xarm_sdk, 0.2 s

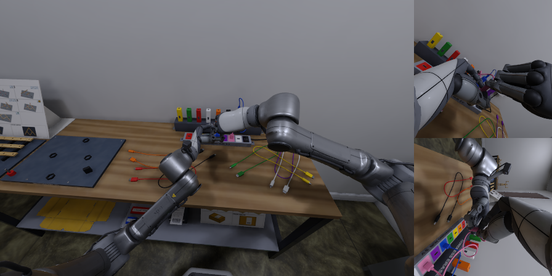R 590 -15 201, 73 24 -64, -31 95 0, 0, tips 17 41 134, 18 59 135, 7 48 69, -11 46 62. L 598 -20 170, 36 -93 -8, -93 -36 -4, 2, tips 18 -38 122, 19 -63 124, 7 -49 67, -11 -47 60. Base. Head 4 42. Camera 138 6 557, 74 6 -67, 7 -100 0
right.set_servo_cartesian([590.0, -15.3, 201.3, 179.9, 50.0, -162.1])
right.set_gripper_position(0)
right.move_thumb(17.0, 41.2, 134.3)
right.move_index(17.5, 58.9, 135.5)
right.move_middle(7.0, 48.5, 69.0)
right.move_ring(-10.6, 45.6, 61.6)
left.set_servo_cartesian([597.8, -20.0, 170.2, -150.3, -85.0, -98.7])
left.set_gripper_position(16)
left.move_thumb(17.6, -37.9, 122.2)
left.move_index(18.9, -63.3, 123.7)
left.move_middle(7.0, -48.7, 67.4)
left.move_ring(-10.9, -46.9, 60.1)
base.move(0.0, 0.0, 0.0)
head.move(4.2, 42.2)

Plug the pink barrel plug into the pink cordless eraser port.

right.set_servo_cartesian([590.1, -15.3, 201.1, 179.9, 50.0, -162.1])
right.move_thumb(18.0, 50.4, 131.3)
right.move_index(18.8, 50.8, 132.8)
right.move_middle(7.0, 48.3, 69.3)
right.move_ring(-10.5, 45.7, 61.5)
left.set_servo_cartesian([597.9, -19.9, 170.3, -150.6, -84.9, -98.4])
left.set_gripper_position(8)
left.move_thumb(17.7, -37.6, 122.0)
left.move_index(18.9, -62.7, 123.3)
left.move_middle(7.0, -47.9, 68.0)
left.move_ring(-10.9, -46.3, 60.4)
base.move(0.0, -0.1, 0.0)
